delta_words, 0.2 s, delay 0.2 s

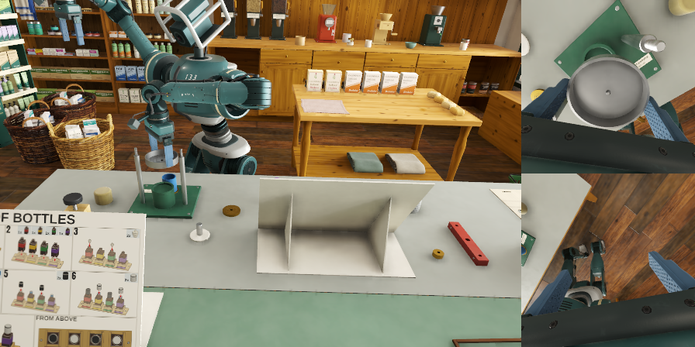R -689 223 1424, 0 100 0, -75 0 67, 110. L -302 514 1053, 0 100 -1, -61 1 79, 103. Base. Camera 688, 1 47 88, 100 -3 0

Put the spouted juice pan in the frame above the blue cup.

R right 0 L down 38 cw 8 close 10 B500500500
